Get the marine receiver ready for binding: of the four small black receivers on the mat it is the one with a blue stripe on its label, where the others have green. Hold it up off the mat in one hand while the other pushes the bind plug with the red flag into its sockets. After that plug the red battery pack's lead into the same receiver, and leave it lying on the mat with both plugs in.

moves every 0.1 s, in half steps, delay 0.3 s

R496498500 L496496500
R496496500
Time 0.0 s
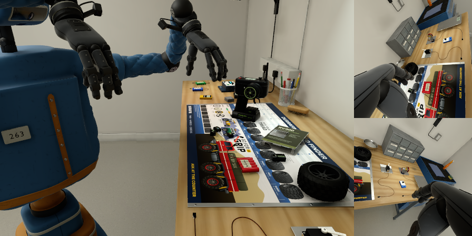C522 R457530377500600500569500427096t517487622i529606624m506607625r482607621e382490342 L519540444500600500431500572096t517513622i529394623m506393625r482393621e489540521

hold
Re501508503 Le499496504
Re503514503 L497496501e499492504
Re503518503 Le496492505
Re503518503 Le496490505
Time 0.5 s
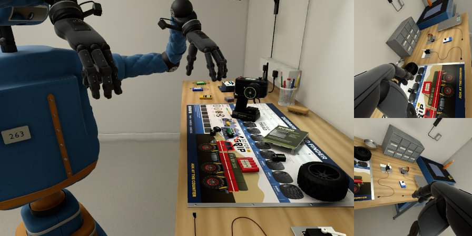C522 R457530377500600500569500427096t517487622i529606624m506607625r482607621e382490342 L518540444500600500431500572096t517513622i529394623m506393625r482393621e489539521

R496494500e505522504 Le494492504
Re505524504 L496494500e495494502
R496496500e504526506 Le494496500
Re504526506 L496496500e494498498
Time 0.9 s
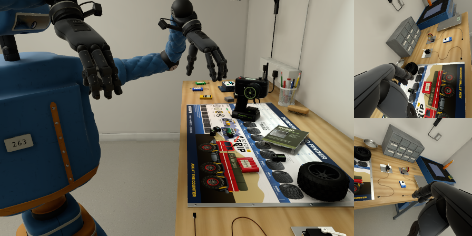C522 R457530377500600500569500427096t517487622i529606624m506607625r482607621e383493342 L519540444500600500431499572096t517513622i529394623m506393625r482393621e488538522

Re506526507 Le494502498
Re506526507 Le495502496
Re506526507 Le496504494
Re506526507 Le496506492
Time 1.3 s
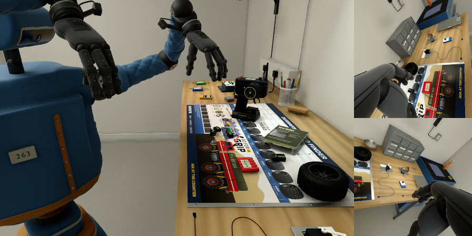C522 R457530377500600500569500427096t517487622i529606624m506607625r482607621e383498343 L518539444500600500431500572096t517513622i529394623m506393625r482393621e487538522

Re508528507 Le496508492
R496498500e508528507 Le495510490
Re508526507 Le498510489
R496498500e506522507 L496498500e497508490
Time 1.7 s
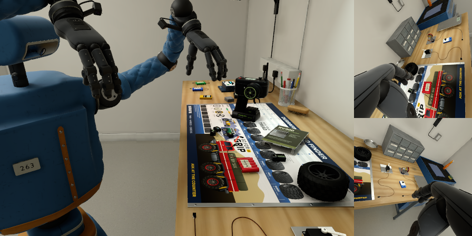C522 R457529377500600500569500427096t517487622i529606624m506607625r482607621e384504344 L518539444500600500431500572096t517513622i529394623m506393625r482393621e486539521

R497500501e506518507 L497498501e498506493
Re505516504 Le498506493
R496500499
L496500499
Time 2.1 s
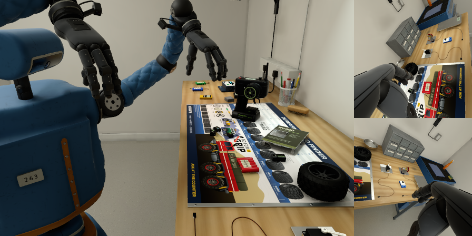C522 R457530377500600500569500427096t517487622i529606624m506607625r482607621e385509346 L518540444500600500431500572096t517513622i529394623m506393625r482393621e485541519

hold
hold
hold
hold
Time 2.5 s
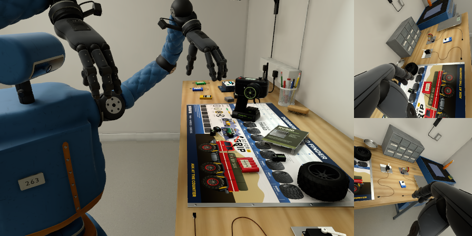C522 R457530377500600500569500427096t517487622i529606624m506607625r482607621e386511347 L518539444500600500431500572096t517513622i529394623m506393625r482393621e485542518

hold
Lm500501500
Lm500515500r501508501
Lm500547486r503537497
Li500501500m500555466r505562472
Lm500542454r504555453
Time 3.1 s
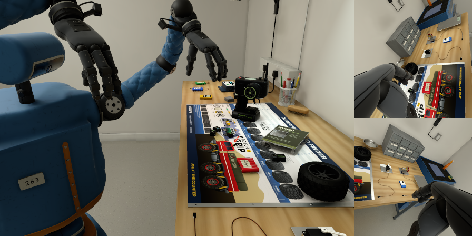C522 R457530377500600500569500427096t517487622i529606624m506607625r482607621e386511346 L518540444500600500431500572096t517513622i529394623m506394625r482393621e485542518

Lm500518465r501527452
hold
hold
Lr500500497
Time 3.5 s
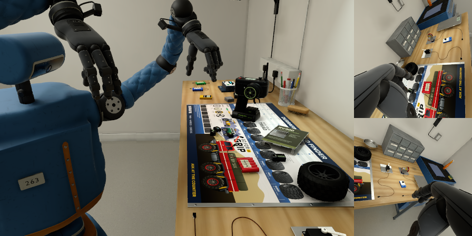C522 R457530377500600500569500427096t517487622i529606624m506607625r482607621e386511346 L518540444500600500431500572072t517513622i529395624m506454585r487459585e485542518

Rm500499500 Lm500500499
Rm500485500r501492501 Lr500500499
Rm500453486r503463497
Ri500499500m500445466r505438472
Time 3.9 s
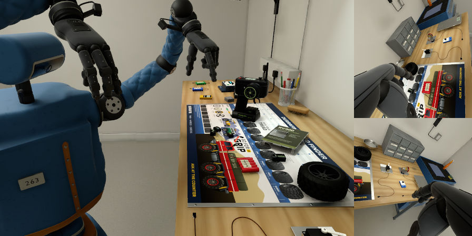C522 R457530377500600500569500427096t517487622i529606624m506607625r482607621e386511346 L518540444500600500431500572071t517513622i529395624m506456576r487460568e485542518

Rm500458454r504447451
Rm500482465r502473455
Rr500494476
hold
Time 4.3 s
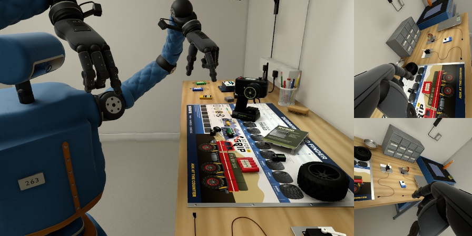C522 R457530377500600500569500427076t517487622i529605624m506554601r487554606e386511346 L518540444500600500431500572071t517513622i529395624m506456575r487460567e485542518

Rr500500495
R498500499507504498500t500505502i499490502m500500499r500501496 L499502504500492500500t500495502i499510502
R500506496520508497500t500511502i498484502e494506487 L502510511500480500500t500489502i498516502
R501510492529512496500i499485501e486504480 L506518519500470500500t500489502i499515501
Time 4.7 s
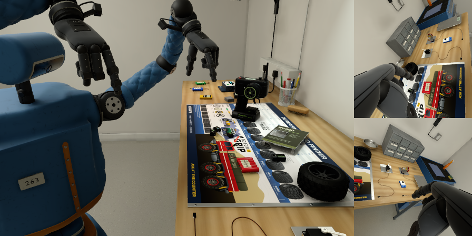C522 R457530377500600500569500427071t517487622i529605624m506544576r487540571e386511346 L518540444500600500431500572071t517513622i529395624m506456575r487460567e485542518

R502512490533514497500t500510500i499489499e484500479 L507522522501466498500t500490500i499511499
R500510494532516499500t500511500i499490500e489506477 L507526526501466498500t500490500i499510500
R500512494532518499500t500511500i499490500e500516472 L510532529500466500500t500490500i499512500
R503516492532518499500t500512500i500495500e503524469 L513536533500464500500t500489500i499512500e511540504
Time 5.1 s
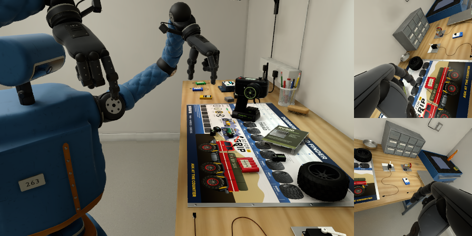C522 R458532376502598519563514423051t517499624i527587625m506544575r487541567e383511343 L520544448500600500418500557050t517501624i527413625m506456575r487460567e486546519

R503518491532518501500t500506500i500499500e503526469 L513540535502464501500t500490500i500507500e511542504
R501514492527514502500t500507500i499491499m500500499r500500498 L510536531502470501500t500491500i500505500e516548497
R500508496518510502500t500498500i500498500m500499500r500500499 L506524524500480500500t500492500i500503500e518542492
R499506497513508500500t500502500m500500501 L505516517501486498500t500497500i500501500e507524498
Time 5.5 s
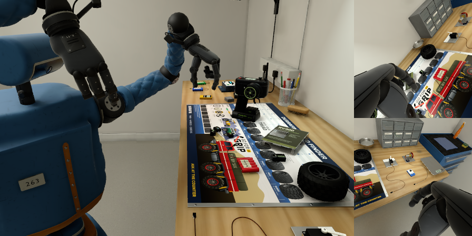C522 R460535376506592539553530421034t517511624i526579625m506544575r487541567e382514338 L523551454500600500407500536033t517490624i526425625m506456575r487460567e488553520

R499506497511508500500t500504499i500497499m500500501 L503516516503488499500t500494499i499510498m500500499r500500499e492506510
R499504497510506502500t501517498i499485497m500500497r500500498 L503516516503488499500t500499500i500501500m500500501r500500499e476492523
R499506497512508502500t500501500i500501500m500500499r500500501 L504520518502486501500t500496499i500504499m500501500e463478531
R501512496518512502500 L509532527500478500500t500499500i501496501m500500501r500500501e441466544
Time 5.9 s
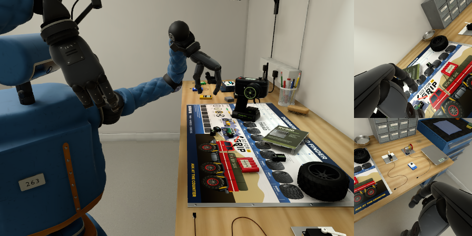C522 R460538375509586551547542422031t517513624i526576625m506544575r487541566e382517333 L526557458500600500402500522023t517482624i526429625m506456575r487460567e491562519

R503518492526518503500t499493501i501510502m500500502 L514544537500470500500r500500501e433462543
R503520491530520505500m500500501 L516548542500466500500e445476533
R503522492530520507500 L516552542500466500500
R505524493529522509500 L517552540501466498500
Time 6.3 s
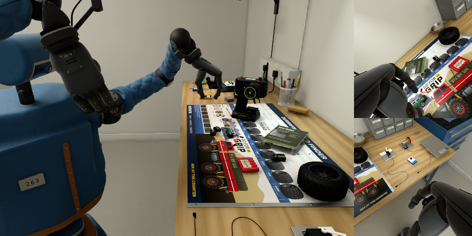C522 R461540375512579560539552424026t517517624i526575625m506544574r487541567e382520331 L528563464500600500400500507018t517479623i525431625m506456575r487460567e481557527

R505524493527522508500 L517550540501466498500
R503522492527520508500 L516548538500466500500
R503522492526520510500 L512548536500464500500
R505524493526522510500 L512546532501464498500
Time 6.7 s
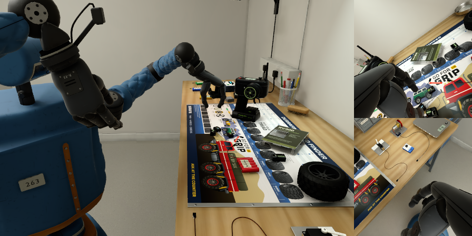C522 R463545374519565574524570433029t517515624i526577625m506544575r487541567e382526325 L532576473500600501402500481019t517479623i526430625m506456575r487460567e471553533

R505524493526522510500 L512544530501466498500
R503524492527522512500 L509542527501466498500
R504524495527522512500 L507540522500468500500
R504524495526522512500 L505540517500480500500
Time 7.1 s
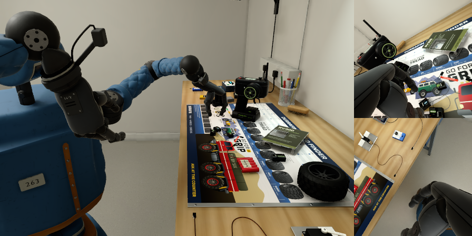C522 R465551372529549583507585448029t517515624i526577625m506544575r487541567e382534319 L536588481500600500412500453019t517479623i526430625m506456575r487460567e468551534

R504524495525522513500 L502540511500492500500
R502524494525522513500 L499524508
R502522494525522513500
R504522495524520515500
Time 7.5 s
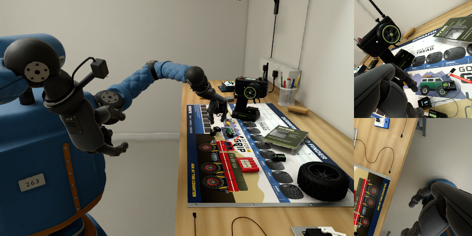C522 R467556371539535585490594466029t517515624i526577625m506544575r487541567e381541315 L538598485500600500420500439019t517479623i526430625m506456575r487460567e469551533

R504524495524520515500
R504522495524522515500
R503522497524522515500 L498496499
R503522497523522517500
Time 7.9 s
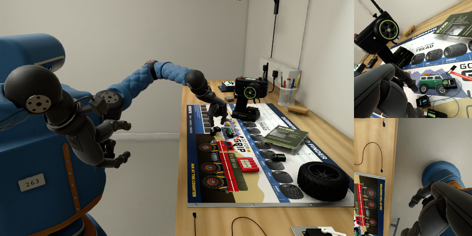C522 R469561370549524584476596487029t517515624i526577625m506544575r487541567e381547311 L538599486500600500420500439019t517479623i526430625m506456575r487460567e469551533

R503522497523520517500
R503520497523520517500
R501520496522522517500
R501520496521520518500
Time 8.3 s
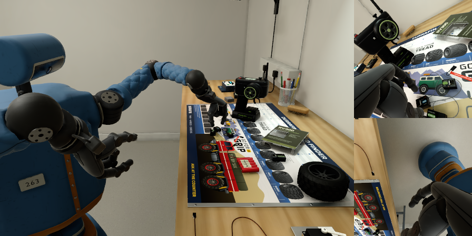C522 R471566369559517579464593506029t517515624i526577625m506544575r487541567e380551309 L538599485500600500420500439019t517479623i526430625m506456575r487460567e469551533

R503520497523520519500
R503518497523520519500
R503518499523520519500
R503518499523520519500
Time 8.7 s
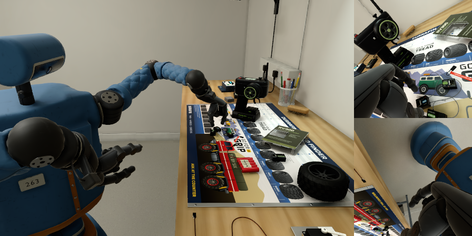C522 R473571368569513571455585528029t517515624i526577625m506544575r487541567e378556308 L538599485500600500420500440019t517479623i526430625m506456575r487460567e469551533

R503518499523520519500
R503516499523520519500
R503516499523520519500
R501514498522518521500
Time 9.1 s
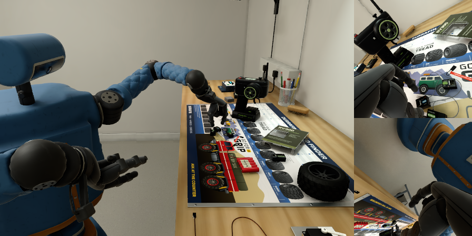C522 R474575367577512562449571549029t517515624i526577625m506544575r487541567e377560306 L538599485500600500420500440019t517479623i526430625m506456575r487460567e469551533

R501516496522518521500
R503514497520520520500
R503514499520520520500
R502512501522518521500
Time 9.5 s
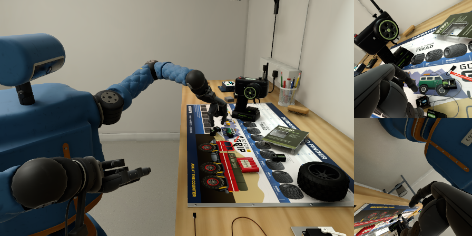C522 R476579367584515553448552568029t517515624i526577625m506544575r487541567e376564305 L538599485500600500420500440019t517479623i526430625m506456575r487460567e469551533

R502512501522518521500
R503510499522518521500
R501510498522518521500
R501510498521518523500
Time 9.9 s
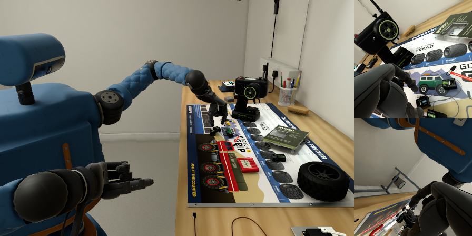C522 R477583366588522543452532582029t517515624i526577625m506544575r487541567e375567304 L538599485500600500420500440019t517479623i526430625m506456575r487460567e469551533

R501510498521518523500
R500508500522518521500
R500508500522518521500
R502508501522518521500
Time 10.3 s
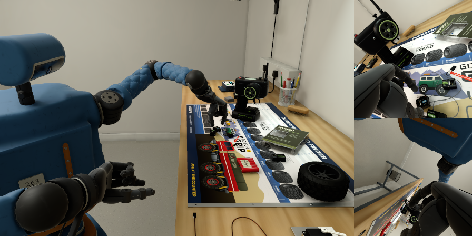C522 R478586365589531535461510592029t517515624i526577625m506544575r487541567e374568304 L538599485500600500420500440019t517479623i526430625m506456575r487460567e469551533

R503510499520516520500
R503516499515512516500
R503524497511508510500
R501516498
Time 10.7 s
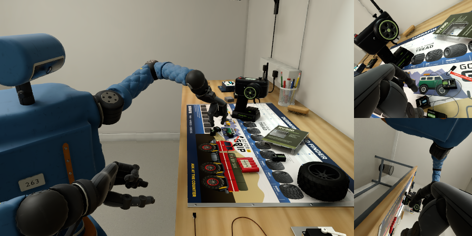C522 R479589365587541528476486596029t517515624i526577625m506544575r487541567e373569304 L538599485500600500420500440019t517479623i526430625m506456575r487460567e469551533

hold
R497496501500500500500
hold
hold
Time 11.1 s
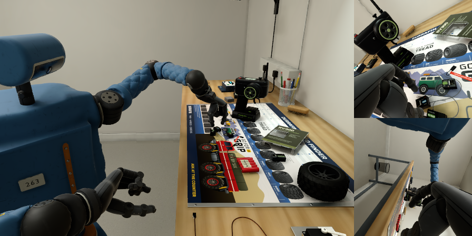C522 R480593364586544527480480596029t517515624i526577625m506544575r487541567e374572304 L538599485500600500420500440019t517479623i526430625m506456575r487460567e469551533

hold
R496496500 L496494500
R494494500
L496494500
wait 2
L497496501500498500500
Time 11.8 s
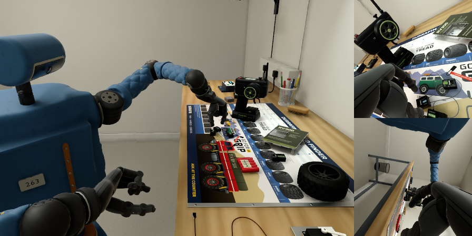C522 R480593364586544527480480596029t517515624i526577625m506544575r487541567e373571304 L538598485500600500420500440019t517479623i526430625m506456575r487460567e469551533

L497506503
L497522503
L496528505501500498500
L497524503
L497516501
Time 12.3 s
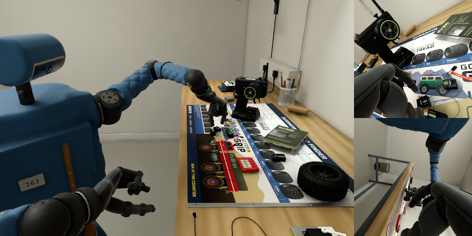C522 R480593364586544527480480596029t517515624i526577625m506544575r487541567e373571303 L538599486500600500421500439019t517479623i526430625m506456575r487460567e469551533

L498508499
L496510499t500499500i500499500
hold
Li500499500
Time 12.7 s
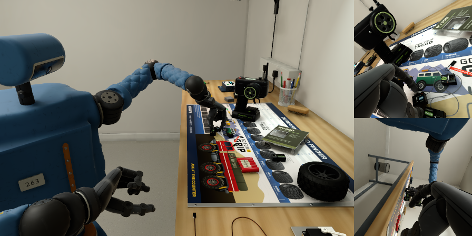C522 R479593364586544527480480596029t517515624i526577625m506544575r487541567e373571304 L538604486501600500421501439019t517479623i526430625m506456575r487460567e468550533

Li500499500
hold
Lt500495500i500505500
Lt500490500i499511500
Lt500497500i500503500m500500499r500500499
Lt501490498i499509497m500500497r500500497
Lt502484497i499512496
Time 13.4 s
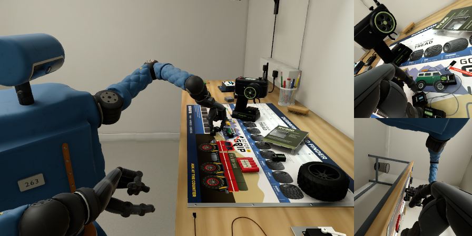C522 R479593364586544527480480596029t517515624i526577625m506544575r487541567e374571304 L538604486501600500421500439019t517478624i526430625m506456575r487460567e468551533

Lt502484497i499512497m500500497r500500497
Lm500500497r500500497
Lm500500497r500500497
Li499508497m500500497r500500497
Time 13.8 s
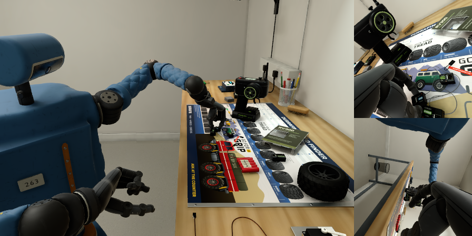C522 R479593364586544527480480596029t517515624i526577625m506544575r487541567e373571304 L537604486500600499421500439008t516473623i525440623m506456572r487460564e468551533

Lt502486496m500500497r500500497
Lm500500497
Lm500500497r500499497
L500508504
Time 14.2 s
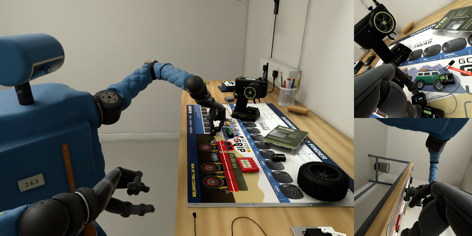C522 R479593364586544527480480596029t517515624i526577625m506544575r487541567e373571304 L537604486500600499421500439008t516472623i525440624m506456569r487460561e468551533

L504504506t503486497m500500497
L504498508m500499498r500499499e510508497
L504490508
L502482507
L499474504t503489497i499511496m500500499r500499500
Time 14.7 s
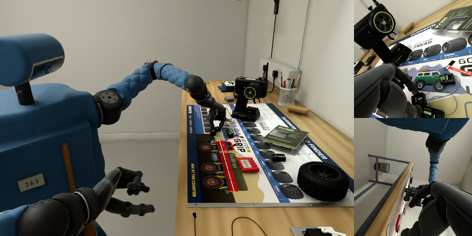C522 R479593364586544527480480596029t517515624i526577625m506544575r487541567e373571304 L538604486500600500421500439007t515472623i525440623m506456565r487459557e469551533

L499476502
hold
hold
hold
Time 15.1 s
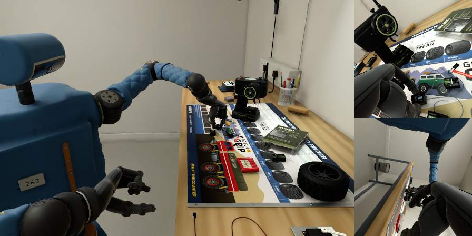C522 R480593364586544527480480596029t517515624i526577625m506544575r487541567e373571304 L539601487500600500421500439007t516470623i525439624m506455563r486457557e468551534

L498488499
L503478499
L504474500
L504474500
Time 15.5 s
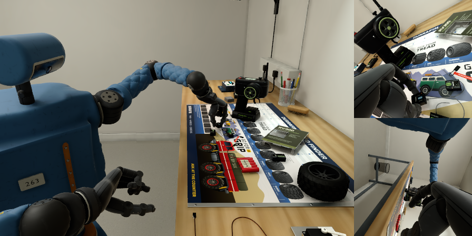C522 R480593364586544527480480596029t517515624i526577625m506544575r487541567e373571304 L539600487500600500421500439007t516470623i525439624m506455563r486457557e468551534

L502482501
hold
hold
L499482502
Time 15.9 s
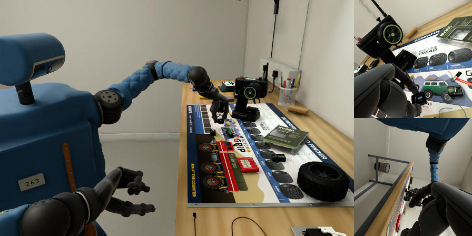C522 R480593364586544527480480596029t517515624i526577625m506544575r487541567e373571304 L540595487500600500421500439007t516470623i525439624m506455563r486457557e469551533

L503468503
L505464508
L507462515
L508460524
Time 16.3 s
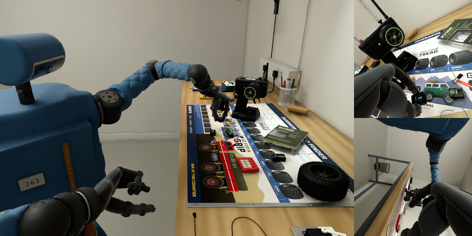C522 R480593364586544527480480596029t517515624i526577625m506544575r487541567e373571304 L541593488500600500421500439007t516470623i525439624m506455563r486457557e469551533

L509460529
L506454524
L503454516
L501470509
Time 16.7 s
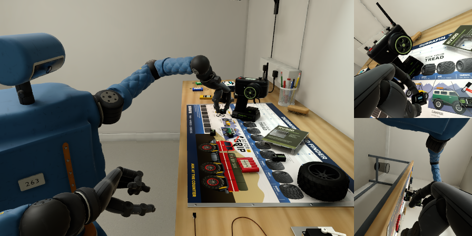C522 R480593364586544527480480596029t517515624i526577625m506544575r487541567e373571304 L543585492500600500421500439007t516470623i525439624m506455563r486457557e469550533

L499488504
hold
hold
hold
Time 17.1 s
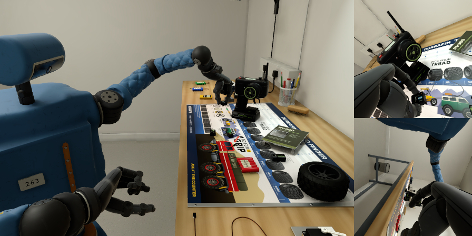C522 R480593364586544527480480596029t517515624i526577625m506544575r487541567e373571304 L544578495500600500421500439007t516470623i525439624m506455563r486457557e469550533

hold
L496490492499510508500
L493484485498522516500
L494486483497528520500e515492488
L494490483497530520500e512490490
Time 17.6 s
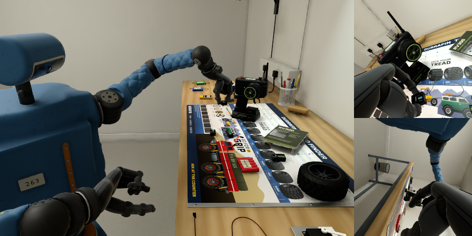C522 R480593364586544527480480596029t517515624i526577625m506544575r487541567e373571304 L544578495499600500420500440007t516470623i525439624m506455563r486457557e469550533

L494492483496530518500
L492494482496530518500e517498489
L490496481496530518500t504489498i499512496e513490488
L491496478496532516500e517496487
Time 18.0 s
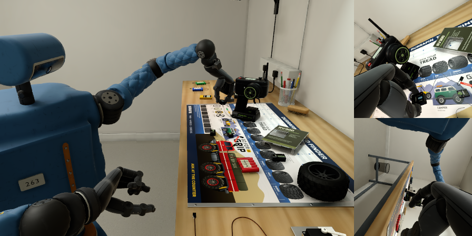C522 R480593364586544527480480596029t517515624i526577625m506544575r487541567e373571304 L543576491485599500410486458007t516470623i525439624m506455563r486457557e471548531

L490494475494532515500e524506487
L488496474494532515500e522502487
L488498474494532515500e518494485
L488498470495534513500e521500484
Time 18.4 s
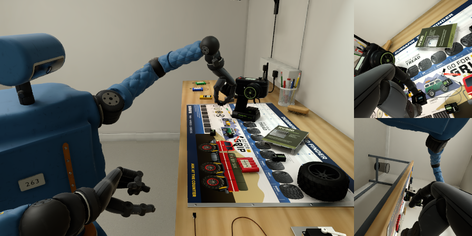C522 R480593364586544527480480596029t517515624i526577625m506544575r487541567e373571304 L541575486472596502406473481007t517471624i525439624m506455563r486457557e474548529

L487496467494534511500e525510486
L485498467494534511500e523506485
L484498468494532511500e518498485
L485500467494534511500e521502484
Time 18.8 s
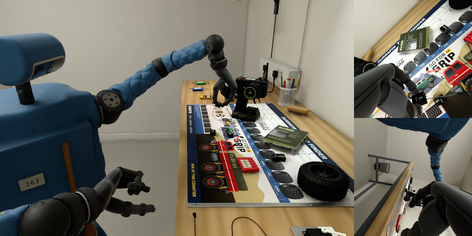C522 R480593364586544527480480596029t517515624i526577625m506544575r487541567e373571304 L539575480463593507407462506007t517471624i525439624m506455563r486457557e478547526

L483498464492534510500e521502482
L482500463492534510500e520498482
L482500461493534508500e521502482
L482500461491534507500
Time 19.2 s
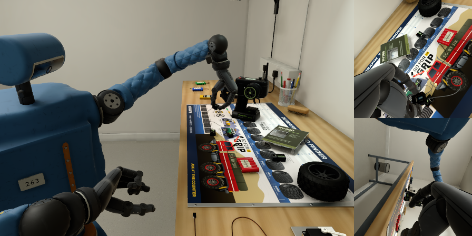C522 R480593364586544527480480596029t517515624i526577625m506544575r487541567e373571304 L536575472458590513416456531007t517471624i525439624m506455563r486457557e481548524

L480500461491534507500
L481502459492534505500
L479502458492534505500
L479502458492534505500
